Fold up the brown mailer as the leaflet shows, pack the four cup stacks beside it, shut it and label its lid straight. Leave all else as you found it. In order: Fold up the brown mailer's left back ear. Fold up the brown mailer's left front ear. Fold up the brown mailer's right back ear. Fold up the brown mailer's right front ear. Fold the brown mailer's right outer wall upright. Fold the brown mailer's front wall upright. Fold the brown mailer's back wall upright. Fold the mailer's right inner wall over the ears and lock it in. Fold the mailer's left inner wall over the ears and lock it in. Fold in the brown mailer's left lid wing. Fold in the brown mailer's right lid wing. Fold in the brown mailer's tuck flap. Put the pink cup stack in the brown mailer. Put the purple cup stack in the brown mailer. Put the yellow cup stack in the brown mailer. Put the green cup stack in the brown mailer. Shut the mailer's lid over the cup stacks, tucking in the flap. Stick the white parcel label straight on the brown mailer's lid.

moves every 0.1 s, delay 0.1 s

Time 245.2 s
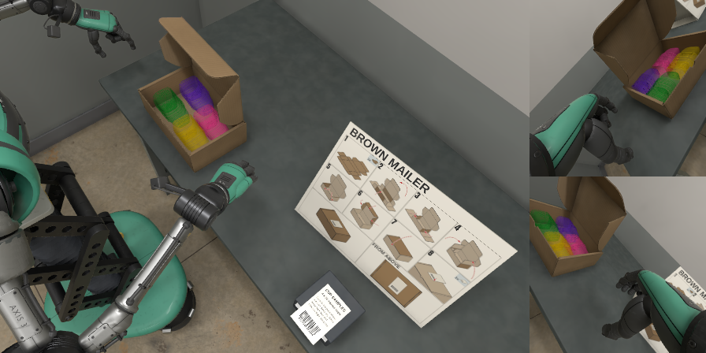C561 R483702354507598516544483588074t515503625i521591625m504591625r487592621l472593608e420671258 L397702468515599503403516480049t515497624i515409625m506457574r490459566l478461559e286668438

hold
hold
hold
L509501488499493503500
L519502476498485506500e519518500
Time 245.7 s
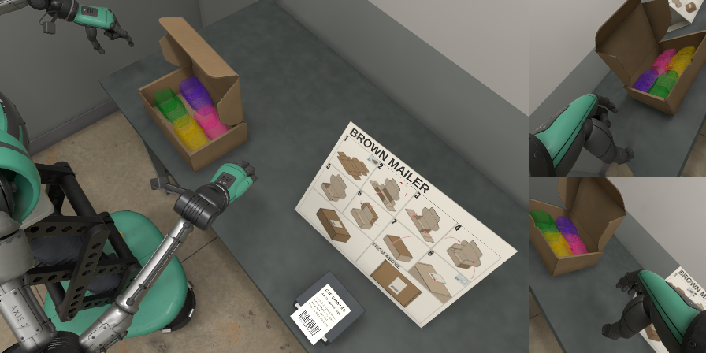C561 R483702354507598516544483588074t515503625i521591625m504591625r487592621l472593608e420671258 L396702470517599503403517483049t515497624i515409625m506457574r490459566l478461559e286667438

L524501469498481507500e528526498
L525500469498481506500
L525500470498482506500
L525500470498483506500
L528501469498486505500
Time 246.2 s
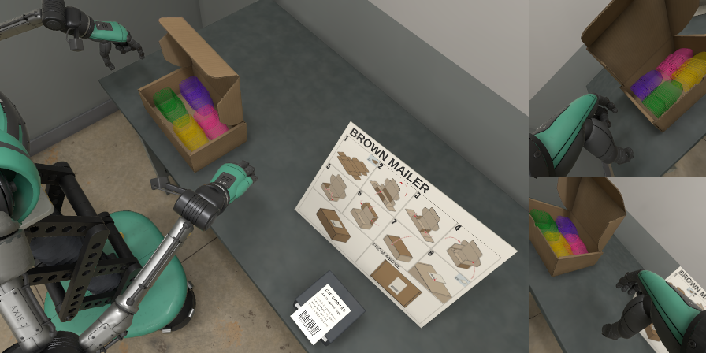C561 R483702354507598516544483588074t515503625i521591625m504591625r487592621l472593608e420671258 L406703456506600502412506454049t515497624i515409625m506457574r490459566l478461559e300679437

L532503467499490504500
L537504465500495502500
L540505466
L538509476500500500500
L533513489
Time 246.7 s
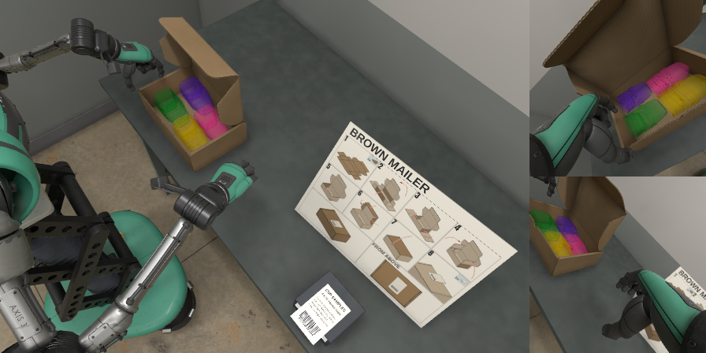C561 R483702354507599516544483588074t515503625i521591625m504591625r487592621l472593608e420671258 L423704439500600501420501440049t515497624i515409625m506457574r490459566l478461559e326689432

L524519501
L516524507
L508528507
L502529504
L499526501
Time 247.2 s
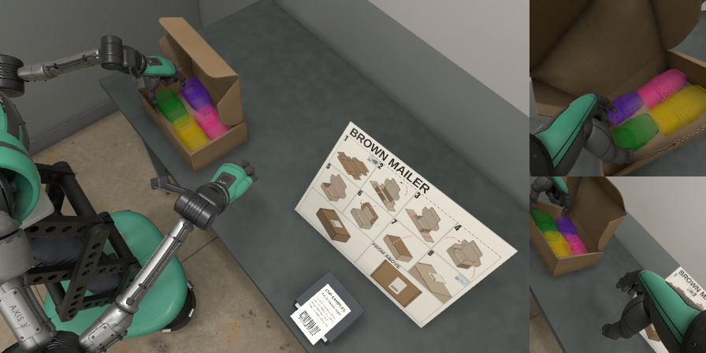C561 R483702354507599516544483588074t515503625i521591625m504591625r487592621l472593608e420671258 L435715438500600501420500440049t515497624i515409625m506457574r490459566l478461559e334691429

L499521500
L499519500
L499517501t501495500i500504500
L500512501t501492500i500506500
L500507500i500506500
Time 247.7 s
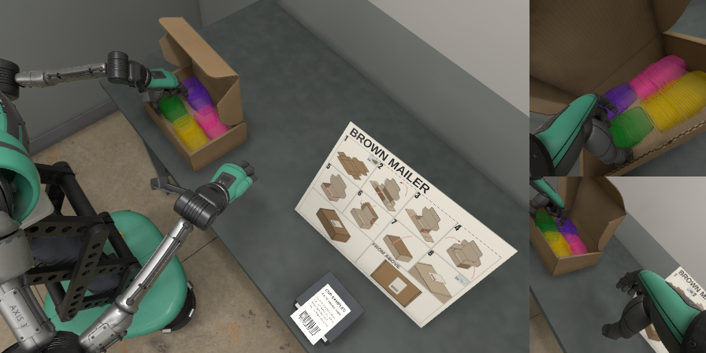C561 R483702354507598516544483588074t515503625i521591625m504591625r487592621l472593608e420671258 L435727438500600501420500440048t515497624i515410625m506457574r490459566l478461559e331692427

L500503499t500496501
Lt500493501i500507501m500500499r500500499l501500499
Lt501489500i501511500m500500497r500500497l501500497
Lt501488500i501513500
Lm500500497r500500497
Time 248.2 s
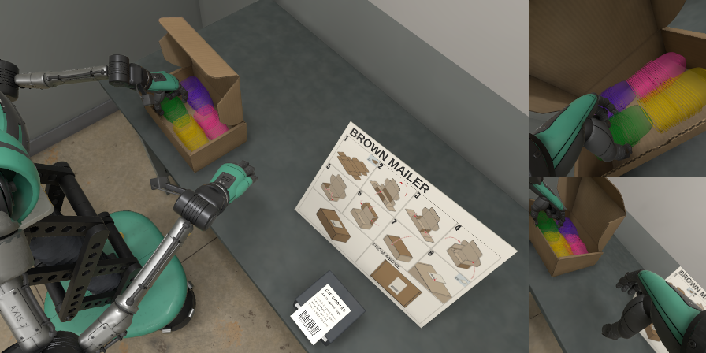C561 R483702354507598516544483588074t515503625i521591625m504591625r487592621l472593608e420671258 L435728438500600501420501440041t515491624i515414625m506457572r490460564l479461557e331692427

Lm500500497r500500497l501500498
L500501499t501488499m500500497l501499498
L501501499m500500497r500500497l500499498
L502502498m500500497l500500498
L502501497m500500497r500499497l500500498
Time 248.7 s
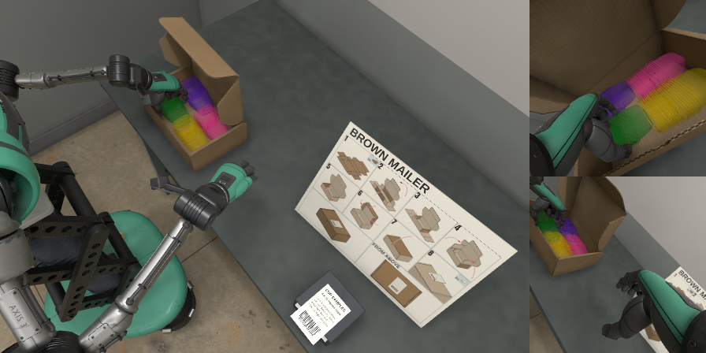C561 R483702354507598516544483588074t515503625i521591625m504591625r487592621l472593608e420671258 L436728438500600501420501440041t515491624i515414625m506457568r490460560l479460554e331692427

L502501497
Lt501491500i501509500m500500498r500500498
Lt500497500i500503500m500500501r500501501
L500502499t500501500i500499500l500500501
Lt500501500i500499500
Lt500502500i500498500
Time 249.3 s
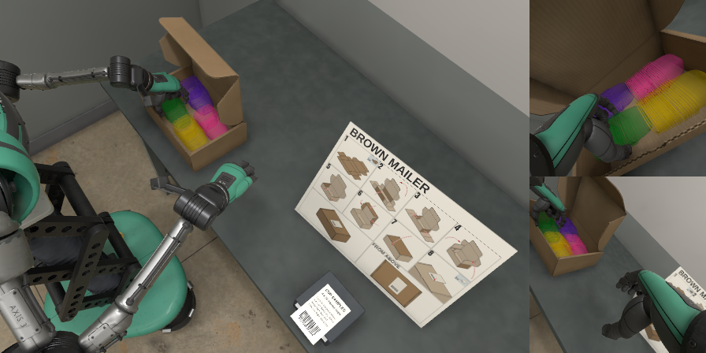C561 R483702354507598516544483588074t515503625i521591625m504591625r487592621l472593608e420671258 L436728437500600501420501440042t515492624i515413625m506457566r490460559l479460553e332692426

Lt500502500i500498500
Lt500504500i500496500
Lt500504500m500500501r500500501l500500501
Li500498500m500500504r500500503l500500502
Lm500500506r500500504
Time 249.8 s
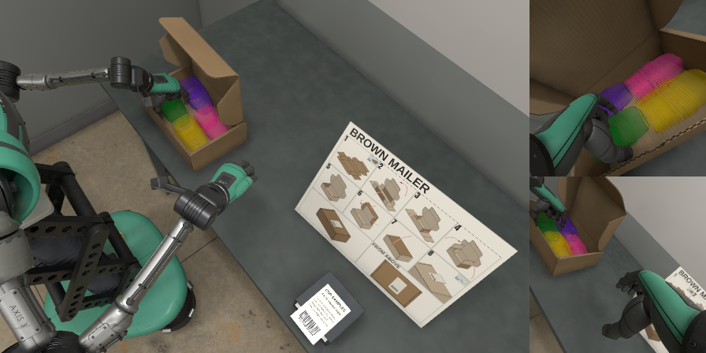C561 R483702354507598516544483588074t515503625i521591625m504591625r487592621l472593608e420671258 L436729437500600501420500440048t514496624i515409625m506457567r490460559l478460554e332692426

Lm500500506r500500504
Lr500499503l500500502
Lr500500502
Lr500500502
L500498500l500500502
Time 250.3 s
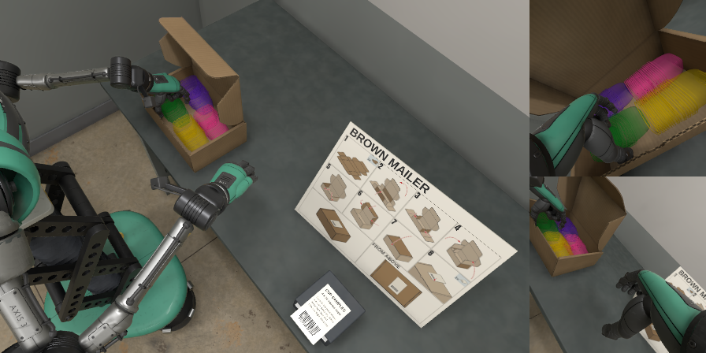C561 R483702354507598516544483588074t515503625i521591625m504591625r487592621l472593608e420671258 L436729437500600501420500440050t515497624i515409625m506457573r490460565l478460557e332692426

L500493500m500500501
L500486500l501501502
L500477500
L500470500
L499468499e507496508
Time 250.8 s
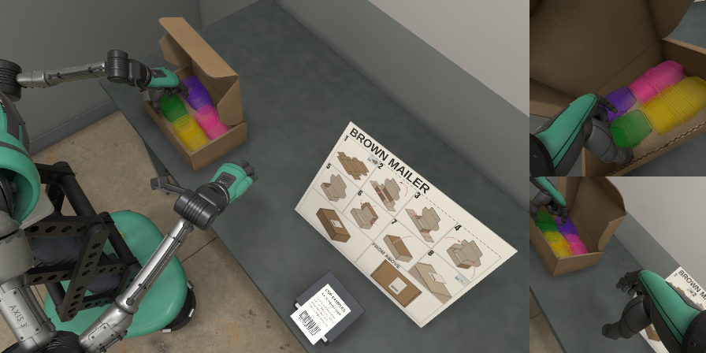C561 R483702354507598516544483588074t515503625i521591625m504591625r487592621l472593608e420671258 L436722437500600501420501440050t515497624i515409625m506457574r490460566l479461559e333692427

L497469497
L489470492
L480472488500500500500
L472474492502500498500
L467473502503500496500
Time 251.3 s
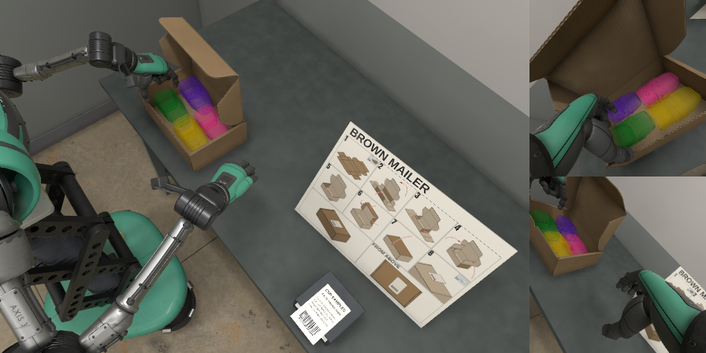C561 R483702354507598516544483588074t515503625i521591625m504591625r487592621l472593608e420671258 L430706433501600501420501440050t515497624i515409625m506457574r490460566l479461559e333691429

L462472514505500493500
L462473521506500492500
L476483515504500495500
L491494506
hold
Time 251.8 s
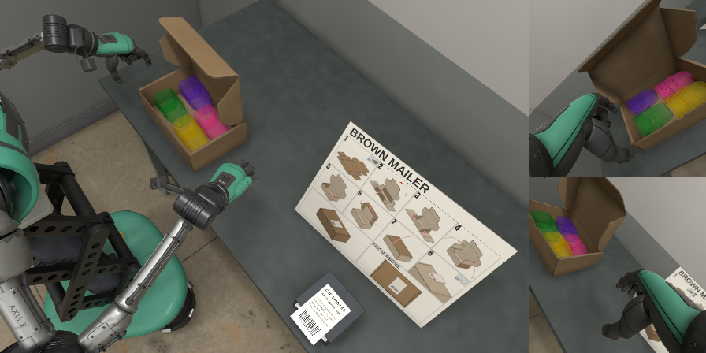C561 R482702354507598516544483588074t515503625i521591625m504591625r487592621l472593608e420671258 L415694439512599509421515441050t515497624i515409625m506457574r490460566l479461559e314687433

L501500500
hold
hold
hold
Lt500504500i502496500m499499511r500501505l500500501
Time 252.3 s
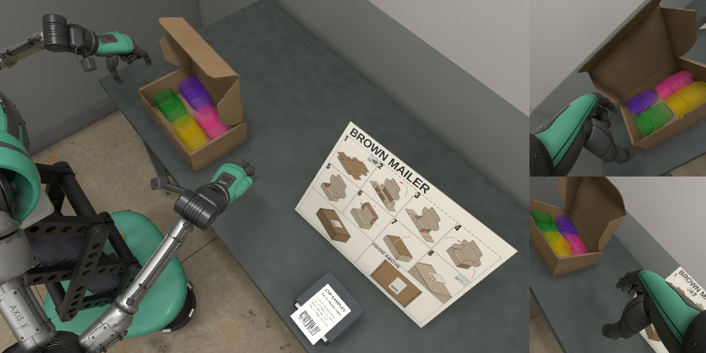C561 R483702354507598516544483588074t515503625i521591625m504591625r487592621l472593608e420671258 L415694439511599509421514441050t515497624i515409625m506457574r490460566l479461559e314687433

Lt500509500i504491500m498488532r499498527l501502514
Lt500513499i505489499m498460547r496472551l499490538
Lt501511499i504493500m499441539r496439549l494459547
Li503494499m500456520r497440529l491438530
Lm500474502r501458506l494447508
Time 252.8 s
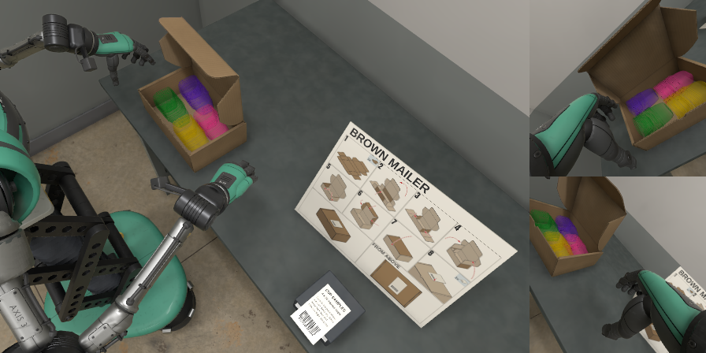C561 R483702354507598516544483588074t515503625i521591625m504591625r487592621l472593608e420671258 L415694439511599509421514441092t515511623i520397625m504412625r486422622l476440605e314687433

Lm500488499r501483498l499472495
Lr501492499l501491496
R500499508502499499500t500494500i500506500m500505500r500506500l500505498 L505490495t500495501i500506500m500508500r500506499l501508503
R499497521506497498500t500489499i500511500m500511500r500509500l500508496 L512473487t500490501i500511501m500512500r500512500
R499496531508495497500t500486498i500511500m500514500r500511500l500511495 L518459481t500485501i500513500m500512500l499511503
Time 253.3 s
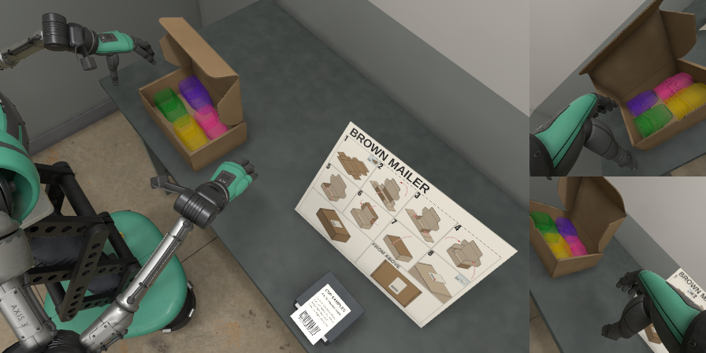C561 R483702356508598518543481588079t515500625i521594625m504594625r487595621l472595607e420671259 L416691438511599509421514440095t515509624i521399625m504400625r487398622l473406607e316687433

R500496534509495496500 L520455479t499487500i500512500m500511500r500511500l499505501
R500497535510495496500i500504499r500506500 L521456479t499488500i500510500m500510500r500511500l499502500
R499496535510495496500r500504500 L522459480t500495500i500503500m500503500l499498499
R498496533509496496500 L525462483t501482500i500509500m500506500l499497498e556484504
R497496530508496496500 L529467487500501499500t500497500i500502500m500502500l499496498e546465528
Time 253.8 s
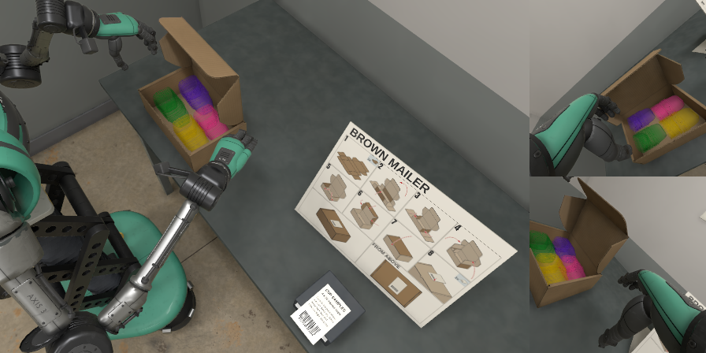C561 R483700375512593534532464587096t515488623i521605624m504606625r487606621l472604602e424677267 L427669428511599509421514440063t515492624i521414625m504414625r487415622l473418611e345686434

R495498525506497498500i500501500 L533474492t500489499i500507500m500505500l499496498e536456537
R493499519 L536481498500499500500t500506500i500498500m499500500e533464520
R492499514502500500500 L541486500t500505500m500499500
R491499511 L545491502m500499500
R491499510 L549496505e523476503
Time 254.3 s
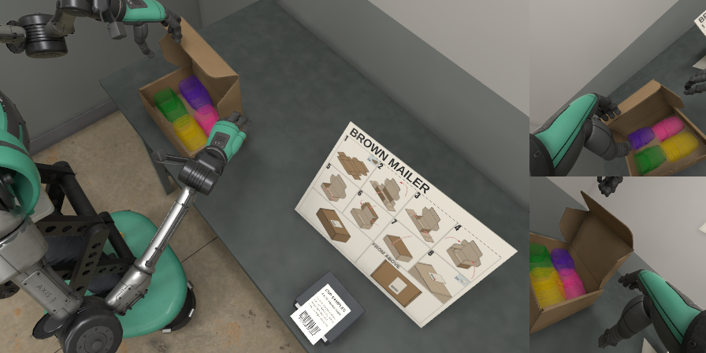C561 R480699386513590541529457585096t515488623i521606624m504606625r487607621l472605602e425682274 L446658425511599509421514440057t515488625i521417625m504417625r487416622l473417611e366670443

R492499509500501500500 L551498508e520466512
R492499509 L551499511e519460513
R492500508499502500500 L551500511e519462507
R493500506499502500500 L542503508e515474500
R493499505499502500500 L526510503
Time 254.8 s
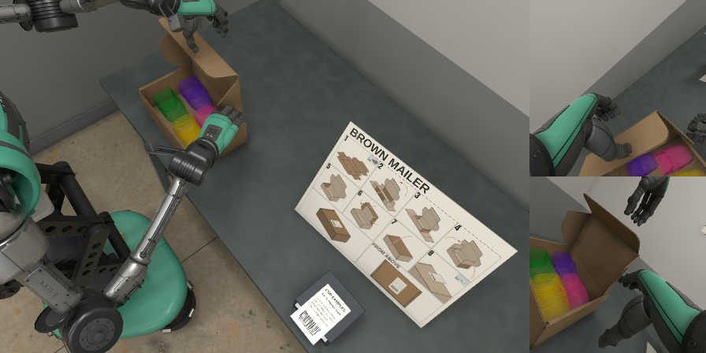C561 R476699391514590540531457585096t515488623i521606624m504606625r487607621l472605602e423685278 L472657429510599509421514440058t515490624i521417625m504416625r487416622l473417611e379652445

R493499505 L511516500
R492499506500502500500 L501520499
R493500505 L494519497
R493503501 L489515493
R494505497 L486510490
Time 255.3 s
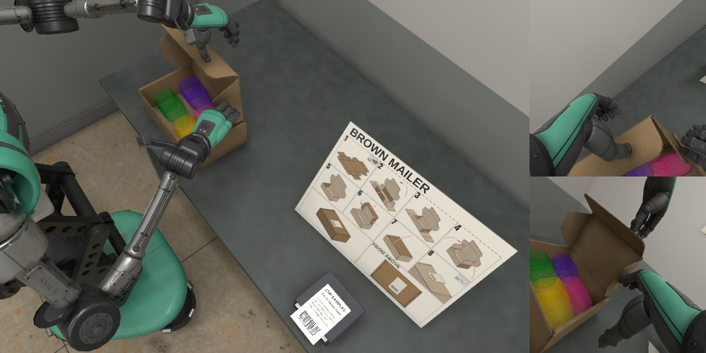C561 R472699393515591539533458584096t515488623i521606624m504606625r487607621l472605602e421687281 L476665427511599509421514441058t515490624i521417625m504416625r487416622l473417611e380653444

R495505495 L485509488
R496504495 L485510488
R495505496 L486511489
R495505497 L486512490
R495505497 L487512490
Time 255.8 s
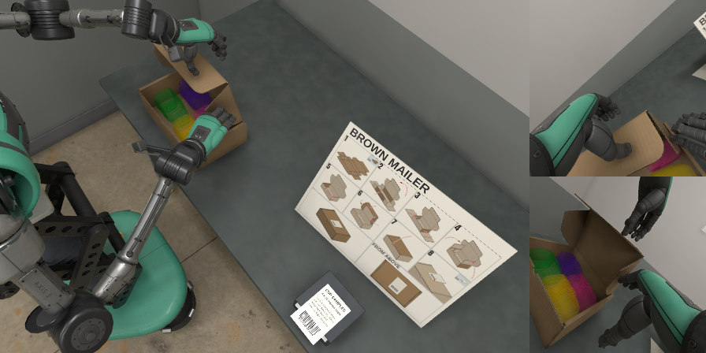C561 R470702391515591539533458584096t515488623i521606624m504606625r487607621l472605602e418687279 L468670422512599509421515441058t515489624i521417625m504416625r487416622l473417611e376658444

R495505496 L489515491
R495506496 L492518494501500499500
R495506496 L494521497502500498500e490507503
R496506497 L496521498502500497500t500502500
R497504498 L498517499502500498500
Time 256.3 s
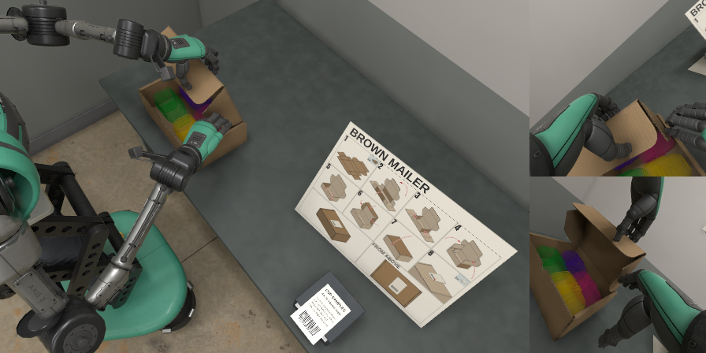C561 R467704389515591540533458584096t515488623i521606624m504606625r487607621l472605602e415687276 L463679418514599510421517441058t515489624i521417625m504416625r487416622l473417611e371663445

L499509500t499502500
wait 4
R500500501
Lt499502500
hold
hold
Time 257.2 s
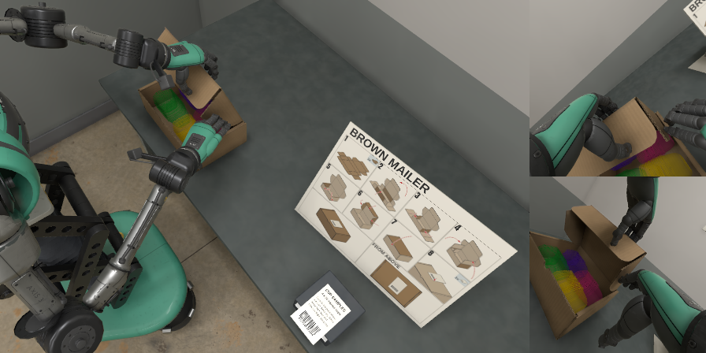C561 R467705389515591539533458584096t515488623i521606624m504606625r487607621l472605602e414687276 L463682418515598511421519441059t515490624i521417625m504416625r487416622l473417611e369664445

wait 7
Lt498502500
hold
Ri501500500
hold
Ri501500500
Ri499500500
Lt499501500
hold
hold
Ri501500500
hold
hold
hold
Lt500501500
L499501499500500499500t500495500i500505500m500505500r500505500l499497498
R500500500499500500500 L498502498501500498500l499503498
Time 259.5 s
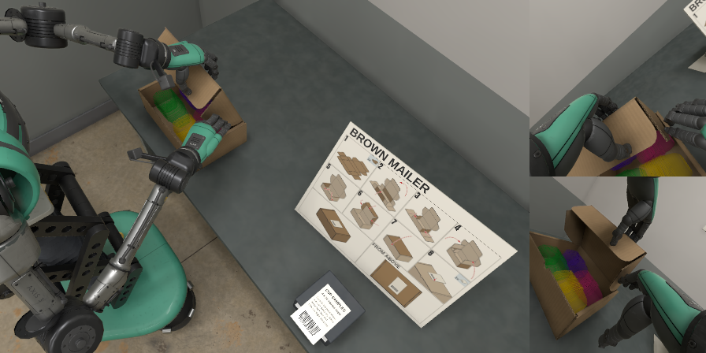C561 R467705389515591539533458584096t515488623i521605625m504606625r487607621l472605602e414687276 L463682418515598512421519441059t515491624i521417625m504416625r487416622l473417611e369664445

R500500499 L496503496t500495500i500501500m500501500r500505500l499504498
R500500499 L495504495501500499500i500499500m500499500r500500499
L495504495501500498500l500500499
R501500499 L496503496502500498500t501495500l500501500
R499504497 L493506494504500496500t501495500r500500501
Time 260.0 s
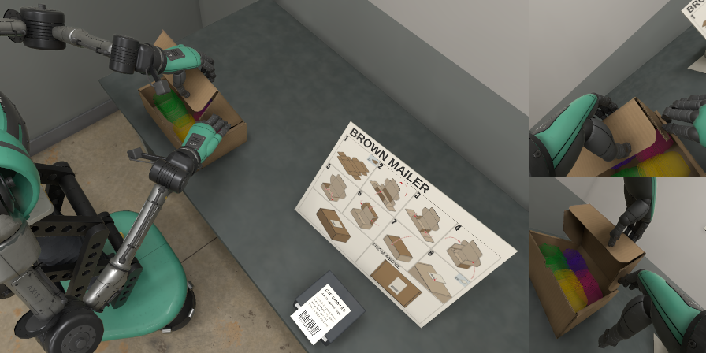C561 R467706388515591539533458585096t515488623i521604625m504606625r487607621l472605602e414687275 L461683417517598513422522441057t514489624i521417626m504417625r487418621l472421609e368666445

R495511494 L488512490507500492500t501495500l500501500
R493516492 L483517487510500488500i500500499
R493519492500499500500 L482520486511500486500
R501517487500498500500 L486517488509500488500
R517511477499498500500e514482479 L493510494504500493500t500495500i500501501
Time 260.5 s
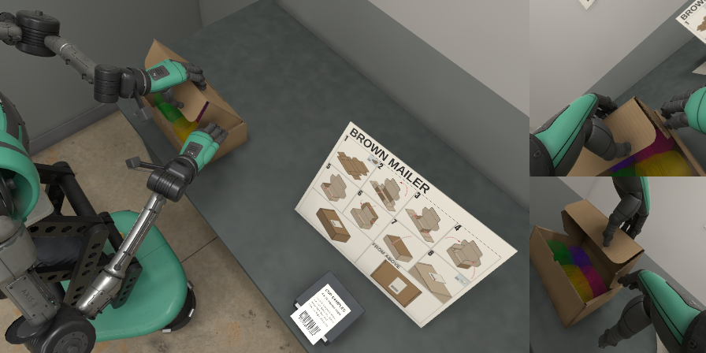C561 R464711385515591539533458585096t515488623i521604625m504606625r487607621l472605602e411685272 L455689412532591526427541445057t515488624i521416625m504416625r487417622l472420609e361671445

R530508480498495500500e532476483 Lt501494500i500504501l501500500
R536510499496489501500e551479501 L501501499500500500500t502479497i500512500m500506499r500503499
R538512516495484501500e556487522 Lt503465491i500520497m500510498r500504499l500501500
R539512524494482500500 Lt504461488i499522497m500512498r501506499
R538511526493482500500 Lt503472490i499521496m500511498l500503500
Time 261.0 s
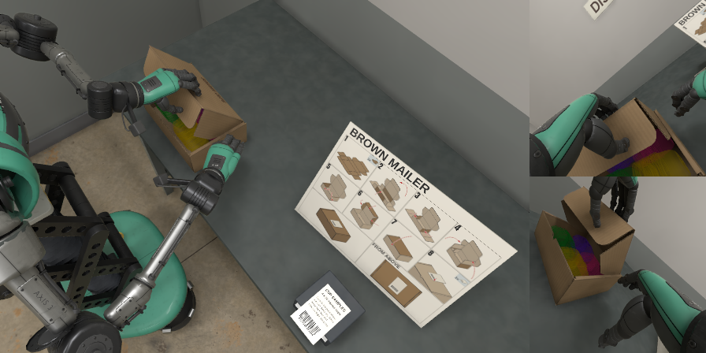C561 R478718382509593536520463591096t515488623i521604625m504606625r487607621l472605602e429676270 L453691410538588529430547447040t515475623i521421625m504420625r487419621l473420609e359672445

R536511526493482500500 Lt501490497i500516497m500509499r500503500
R535512525494482500500 Lt499501502i500512498r500502500
R535512525494482500500 L499500500t499506503i500507499m501504500l500501500
R531512527494483500500 Lt498508502i500504499m500501500
R523512528495485500500 Lt499508502i500501500
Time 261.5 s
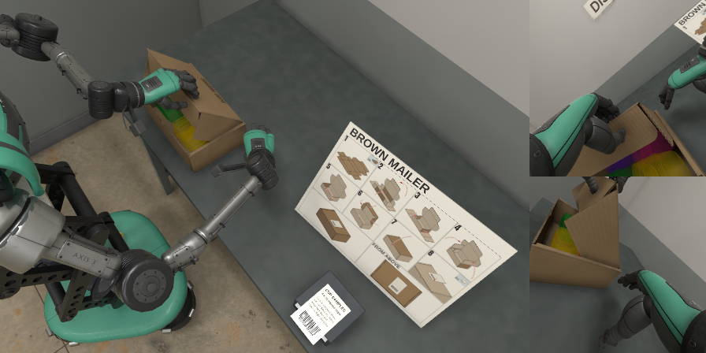C561 R497725394498597526489474596096t515488623i521604625m504606625r487607621l472605602e447676299 L454691410538588529430547447020t516465622i521430625m504429624r488424621l473423609e359672445

R509512528496489500500 Lt499507502i500499500m500498501l500501500
R491510527
R479508521 Li500498501
R476504513 Lt500503500i500499500m500499500r500499501
R480502506
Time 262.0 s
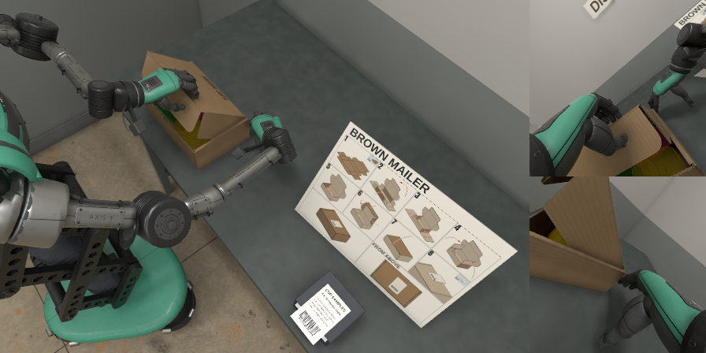C561 R499730408494598520474479594096t515488623i520604625m504606625r487607621l472605602e452671322 L454691411538588529430547447030t513473624i521429625m504428625r488424621l473424609e359672445

R488502502i503503499 Lt503508501i500496500m500497500r500500501l500498500
Lt504508501r500501500
Ri504503499 Lt505508501
hold
R500500500500500500500i505503499 L500500500500500500500t505502500
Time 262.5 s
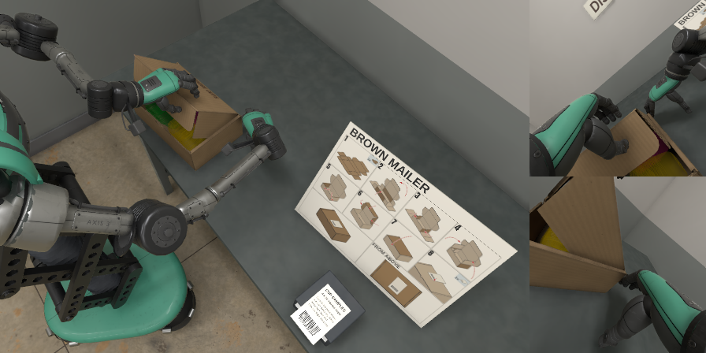C561 R494730410494598520474479594096t515488623i518604625m504606625r487607621l472605602e450673319 L453691410538588529430547447044t513483624i521425625m504425625r488424622l473422609e359672445

Ri505504499
Ri506504499 Lt504499500
hold
Ri504504499 Lt504497501
Lt504496501
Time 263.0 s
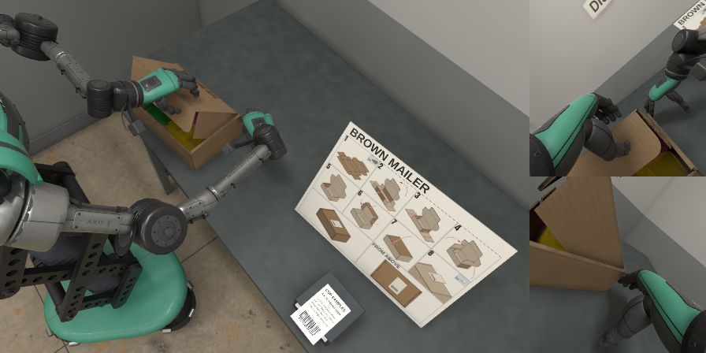C561 R494730410494598520475479595096t515488623i521606624m504606625r487607621l472605602e450673320 L453691410537588529429547447047t515486624i521425625m504425625r488424622l473422609e359672445

Lt504495500
Lt504495500
Lt503495500
Lt503495500
hold
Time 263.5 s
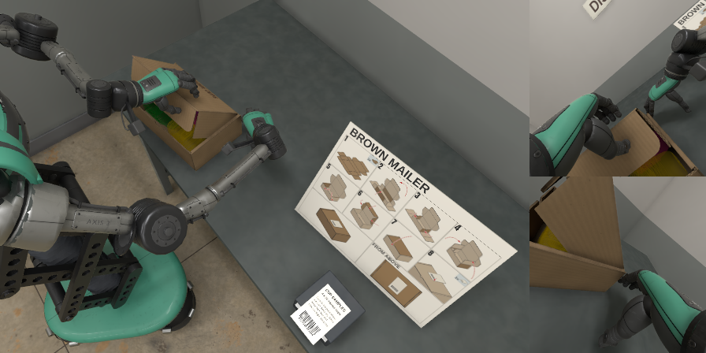C561 R494730410494598520475479595096t515488623i522606624m504606625r487607621l472605602e450673320 L453691410537588528429547447044t515484625i521425625m504425625r488424622l473422609e359672445

hold
hold
hold
Ri502502499
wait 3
Ri502505498
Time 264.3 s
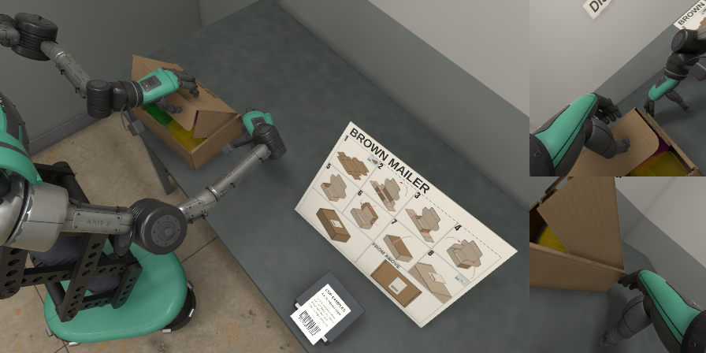C561 R494729410494598520475479594096t515488623i522604625m504606625r487607621l472605602e450673320 L453691410537588529429547447042t515481624i521425625m504425625r488424622l473422609e359672445

hold
Ri502506498
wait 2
Ri502504498
Lt502499500
hold
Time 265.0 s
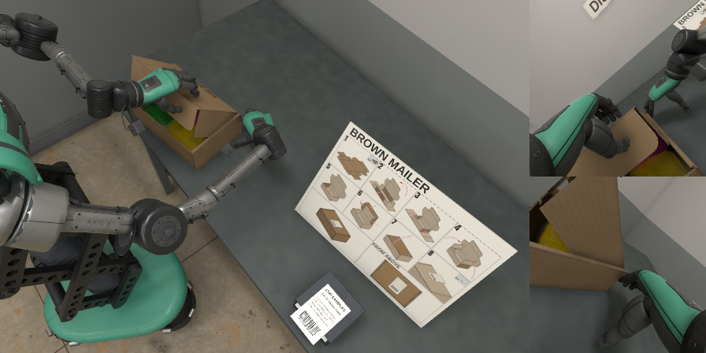C561 R494730410494598520475479594096t515488623i522608624m504606625r487607621l472605602e450673320 L453691410537588529429547447041t515481624i521425625m504425625r488424622l473422609e359672445

Ri501502499
Lt502500500
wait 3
Lt502500500
hold
Ri502503498 Lt501501500
hold
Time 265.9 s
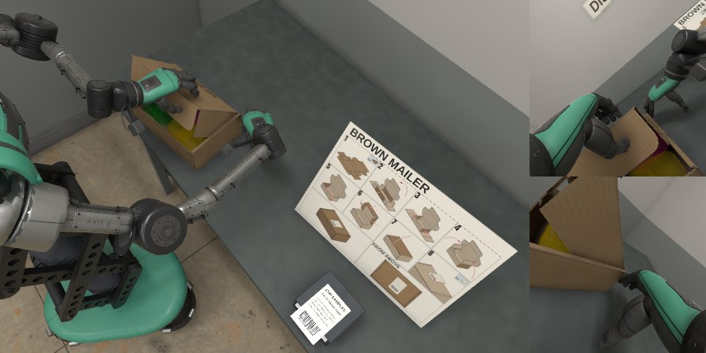C561 R494730410494598520475479594096t515487623i521606624m504606625r487607621l472605602e450673320 L453691410537588528429547447042t516481624i521425625m504425625r488424622l473422609e359672445

Ri502504498
hold
hold
Ri502505498
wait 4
Ri503503498
Lt501499501
hold
Ri502503498
hold
hold
hold
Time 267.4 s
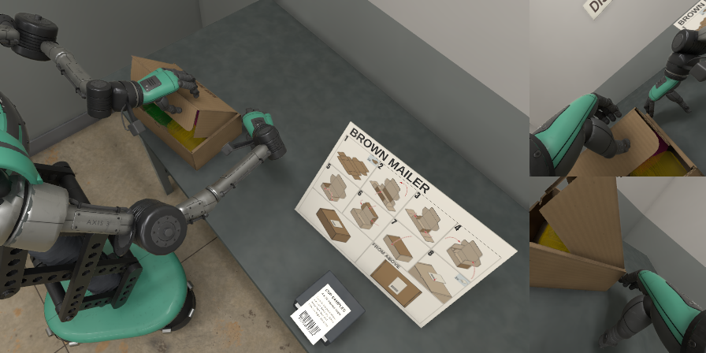C561 R494730410494598520475479594096t515487623i521607624m504606625r487607621l472605602e450673319 L453691410537588528429547447043t515482625i521425625m504425625r488424622l473422609e359672445

Lt501499500
hold
Ri502504498 Lt501498499
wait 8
Lt500499501
hold
Ri501504498
Lt501499500
Re503497498
R500499500e508492495
R500499500e512488493
Re513485493
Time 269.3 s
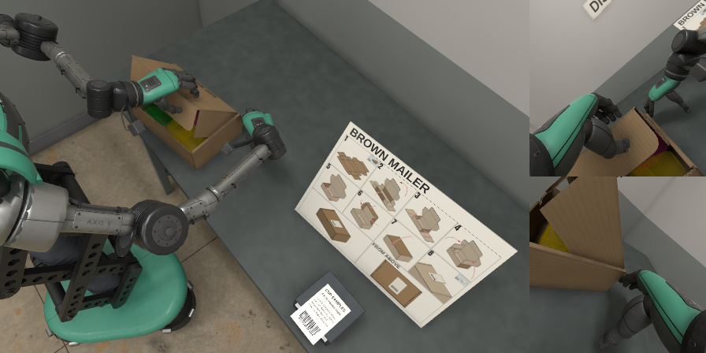C561 R494730410494598520475479594096t515487623i521607624m504606625r487607621l472605602e451672319 L453691410537588528429547447042t515482625i521425625m504425625r488424622l473422609e359672445

Re513484494
Ri502505497e512484495
Re511485497
Re510484498
R500499500i502504498e510484499 Lt501500500
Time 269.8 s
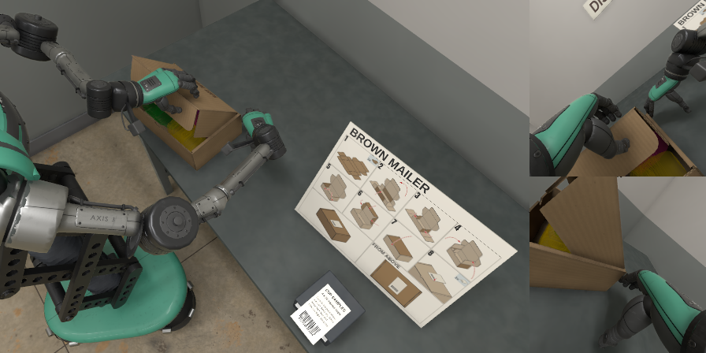C561 R494730410494598520475479594096t515487623i521608623m504606625r487607621l472605602e458664316 L453691410537588528429547447042t515482624i521425625m504425625r488424622l473422609e359672445

Re509484500
Re508484502
R504500501500498499500 L500501501500499499500
R508500503500495499500 L500502500501497499500
R510500505500492500500i501504498 L500502500501496499500
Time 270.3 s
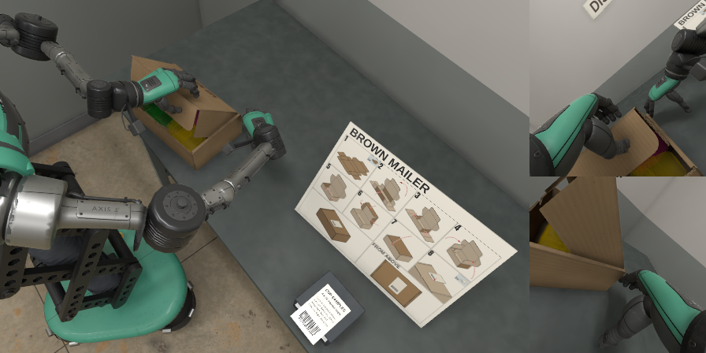C561 R494730410494598520474479594096t515487623i522608623m504606625r487607621l472605602e462656317 L453691410537588529430547446043t515482624i521425625m504425625r488424622l473422609e359672445

R510500505500492500500i500501500 L500502500501496499500
R512501506500492499500i499499500 L499503501501497499500
R512501506500493499500i499498501 L499502500501497499500
R504499504500494500500e479491557 L499502500501497499500
R496499504499496500500e486494533 L499502501501496498500
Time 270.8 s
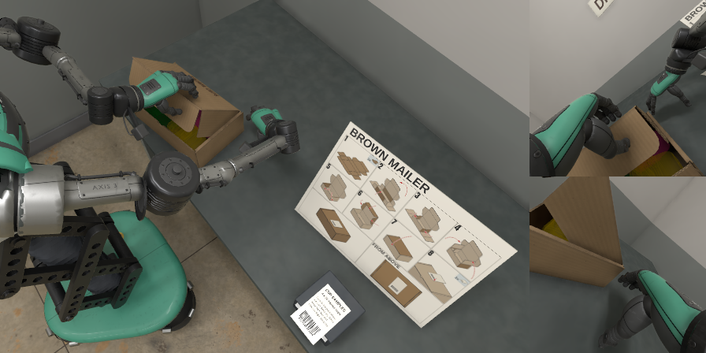C561 R500730413492598520461479590096t515487623i522607624m504606625r487607621l472605602e457656337 L453692410537587532434549443042t516481624i521425625m504425625r488424622l473422609e360674443

R493500507499497500500 L499502500501496498500
R492501510 L499502499501496499500t499500500
R491501512500500500500e505503487 L500503499501496499500
R488499513e509503478 L500502500501496499500t499501500
R486501509e507503482 L499502500501497499500
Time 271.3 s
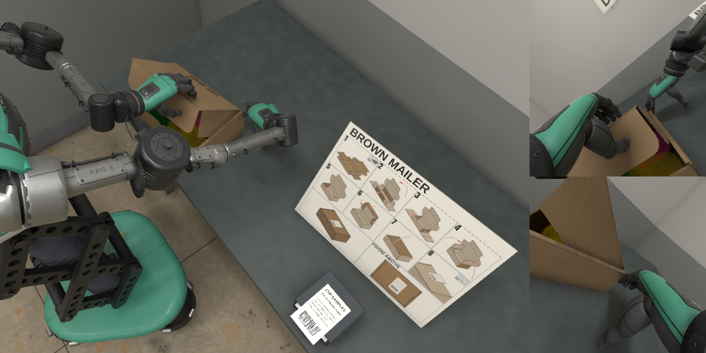C561 R497730417491598519457479588096t515487623i521605625m504606625r487607621l472605602e454655344 L452692410536586536439551439042t515481624i521425625m504425625r488424622l473422609e362675440

R490501506i501502499 L499501500501498499500
hold
Ri502502499 L500501500t503499500
R499500501
Ri503503499
